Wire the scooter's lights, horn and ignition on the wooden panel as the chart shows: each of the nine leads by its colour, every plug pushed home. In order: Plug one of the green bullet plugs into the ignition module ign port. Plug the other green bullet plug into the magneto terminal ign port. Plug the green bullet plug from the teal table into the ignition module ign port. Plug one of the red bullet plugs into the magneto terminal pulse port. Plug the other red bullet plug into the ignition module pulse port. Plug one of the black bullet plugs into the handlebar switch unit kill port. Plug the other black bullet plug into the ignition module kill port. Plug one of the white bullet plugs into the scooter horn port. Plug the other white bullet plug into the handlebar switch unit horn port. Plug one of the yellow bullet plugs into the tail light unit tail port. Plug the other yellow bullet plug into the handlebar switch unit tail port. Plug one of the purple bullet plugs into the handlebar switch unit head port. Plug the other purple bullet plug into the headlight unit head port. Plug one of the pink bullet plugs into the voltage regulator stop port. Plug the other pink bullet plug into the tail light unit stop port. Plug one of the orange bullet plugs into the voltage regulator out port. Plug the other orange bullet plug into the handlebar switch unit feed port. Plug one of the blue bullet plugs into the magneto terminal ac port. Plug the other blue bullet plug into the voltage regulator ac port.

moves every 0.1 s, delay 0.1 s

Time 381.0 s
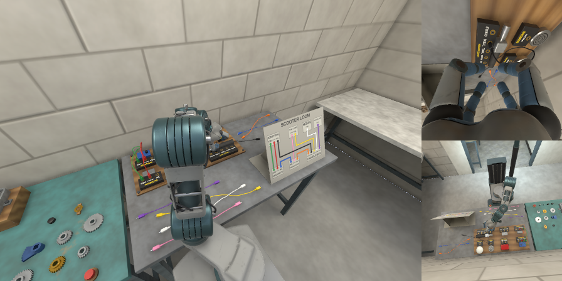C543 R504638401535580548512445583044t500468658i532500658m500531658r469500658e480556306 E472542

R515490510509522507500
R516492511509522507500
R517493512509522507500
R518494512509521507500
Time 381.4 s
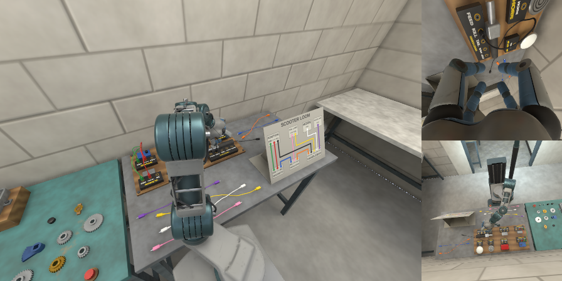C543 R510634405542579546543439566044t500468658i532500658m500531658r469500658e480557311 E472542

R518494512509521507500
R519495513510521507500
R519496514510521507500
R521496514510521507500
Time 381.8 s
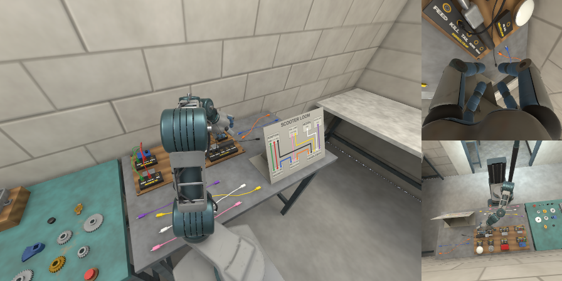C543 R518632410547577542567437540044t500468658i532500658m500531658r469500658e481558318 E472542

R520497514510521506500
R521499514511521506500
R520500514511521506500
R521501514511521506500
